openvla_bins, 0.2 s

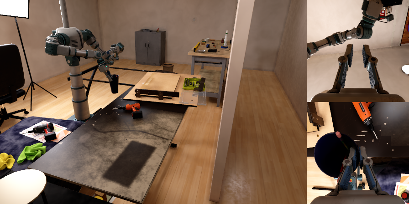R -351 -188 1734, 43 84 34, -33 50 -80, 5. L -397 -442 1871, -32 46 -83, 93 -2 -37, 21. Base. Camera 654, 0 -91 -42

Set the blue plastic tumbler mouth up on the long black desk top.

143 160 125 128 128 128 0 128 128 128 128 128 128 56 128 128 128
